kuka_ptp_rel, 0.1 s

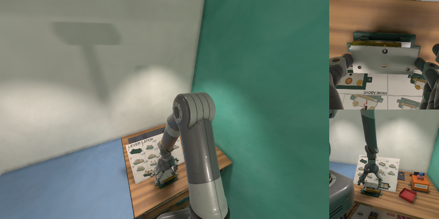R joints -4 30 8 132 -17 27 -91, 420 68 84, -7 -2 -100, -27 96 0, 114, tips 0 -69 176, 30 94 176, 0 68 179, -30 103 174. Torso joints 817. Base. Camera 27 144 905, 82 -13 -56, -15 -99 0

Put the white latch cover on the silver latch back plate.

PTP_REL {A1 -0.25, A2 0.80, A3 -0.30, A4 -0.09, A5 -0.03, A6 -0.86, A7 0.44}
GRIP(99.0)
